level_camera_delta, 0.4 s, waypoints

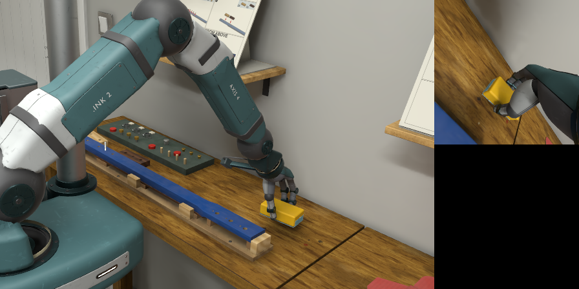R 183 620 1074, 13 99 -9, 59 0 80, 42, tips 15 17 124, 21 74 125, 4 75 125. Base. Camera 1547, 2 39 92, 100 -5 0

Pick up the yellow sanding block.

R450455466506513508485t502534490i500478494m500487496 B500500500
